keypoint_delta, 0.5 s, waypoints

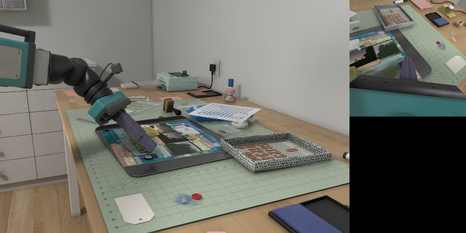R -61 290 765, 72 67 -18, -25 0 -97, 0. Camera 336, 0 27 96, 100 0 0

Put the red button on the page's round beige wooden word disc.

R566472436511500515476500442
